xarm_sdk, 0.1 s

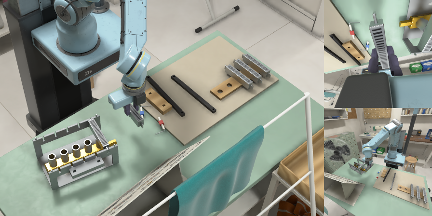R 562 -132 130, 0 1 -100, -15 -99 -1, 19. Camera 1408 -803 1369, -48 45 -75, 66 75 3
arm.set_servo_cartesian([561.5, -131.5, 130.0, -179.7, 0.3, -8.6])
arm.set_gripper_position(223)

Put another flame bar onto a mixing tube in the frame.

arm.set_servo_cartesian([553.8, -187.5, 136.6, -179.7, 0.3, -9.7])
arm.set_gripper_position(2)
